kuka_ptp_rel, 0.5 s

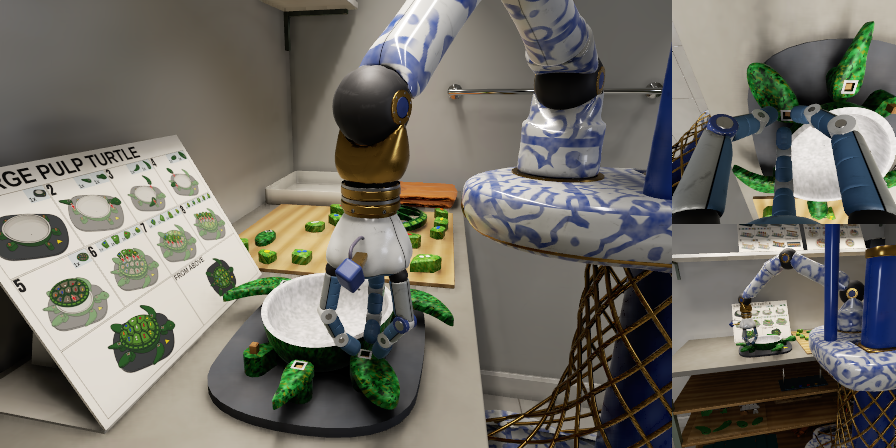R joints -60 55 0 77 0 48 92, 341 486 878, 0 0 -100, 85 -53 0, 17, tips 0 -16 147, 15 8 147, -15 9 147. Torso joints 591. Base. Camera 273 927 1149, 22 -93 -29, -97 -23 -1

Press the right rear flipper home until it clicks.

PTP_REL {A1 0.10, A2 0.15, A3 -0.28, A4 0.13, A5 0.29, A6 -0.24, A7 0.64}
GRIP(0.0)
SET_thumb({thumb_x 0.0, thumb_y 7.5, thumb_z 0.1})
SET_index({index_x -6.8, index_y -3.9, index_z 0.3})
SET_middle({middle_x 6.9, middle_y -4.0, middle_z 0.3})
